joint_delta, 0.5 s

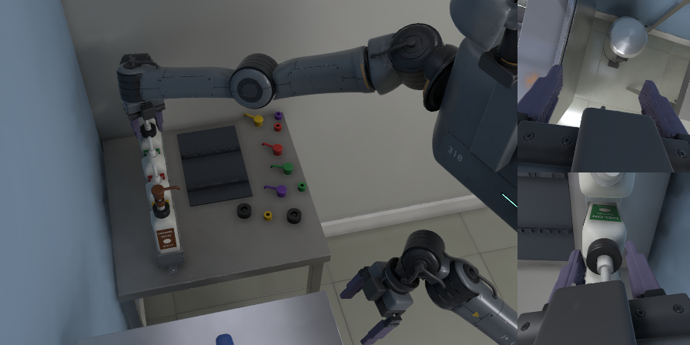R joints 58 38 41 19 70 -71 160, 419 -742 969, 0 0 -100, 98 -18 0, 50. L joints 12 18 -57 132 -1 -100 45, 349 -3 1034, 47 -15 -87, -30 -96 0, 94. Torso joints 535. Base. Camera 864 371 2243, -36 -51 -78, -81 58 0

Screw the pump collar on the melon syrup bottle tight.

R447490450558465414144500 L500501499498500503502500 T502 B500500500
